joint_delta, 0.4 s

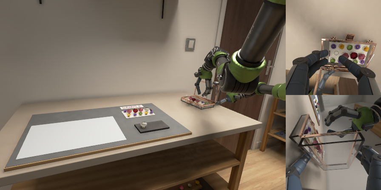R joints 19 21 61 57 -84 -91, 648 -175 79, 41 91 11, 2 -13 99, 104, tips 0 -61 146, 12 60 147, -12 60 147. L joints -32 31 77 -25 -76 -141, 630 -69 88, 0 0 -100, 99 13 0, 24, tips 0 21 145, 12 -20 147, -12 -20 146. Torso joints 627. Base. Camera -140 607 337, 90 -35 -28, -35 -94 4

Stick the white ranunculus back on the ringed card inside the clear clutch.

R500500500500500499485t500512502i500490501m500489502 L598476542556517403502t500501500i500499500m500499500
